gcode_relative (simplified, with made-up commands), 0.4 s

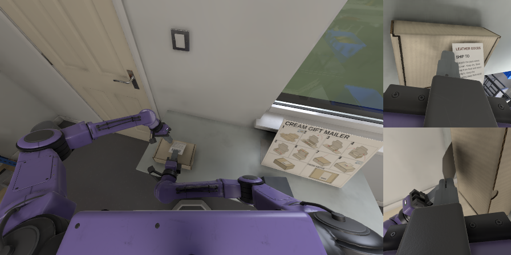R 401 87 131, 94 -9 -34, -33 8 -94, 0. L 491 127 108, -10 -40 -91, -21 -89 41, 0. Base. Head 0 55. Camera 122 1 769, 57 0 -82, 0 -100 0

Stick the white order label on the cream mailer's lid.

T1 G91 G1 X-9.1 Y2.2 Z-29.2 A-0.3 B-1.6 C-0.2 S0.0
T2 G91 G1 X-4.9 Y-21.1 Z-22.5
